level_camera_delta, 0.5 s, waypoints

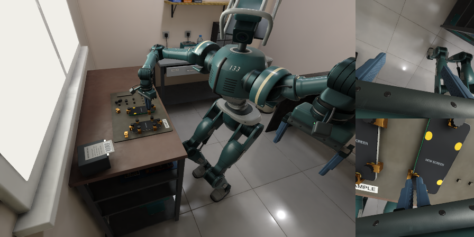R -154 588 849, 1 100 3, -74 -1 67, 8. L 328 331 288, 0 100 0, -54 0 84, 110. Base. Camera 649, 2 62 78, 100 -4 0

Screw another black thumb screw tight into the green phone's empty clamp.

R500500500499366496501 L500500500 B500500500
